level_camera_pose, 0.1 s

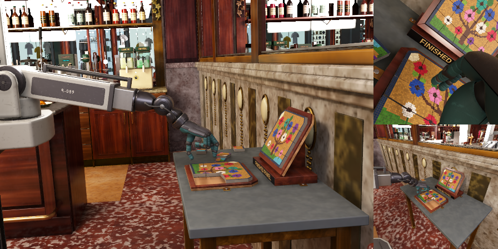R 45 342 1393, 11 99 0, 99 -11 -5, 68, tips 15 4 122, 23 87 123, 7 87 123, -8 30 74, -18 31 66. Base. Camera 410, -1 16 99, 100 4 0
R511585598511599500599489495068t500500500i500500500m500500500r500500500l500500500 B500500500

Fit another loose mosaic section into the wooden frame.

R517585614507600500598493481069t500501500i500501500m500501500r500501503l500501501
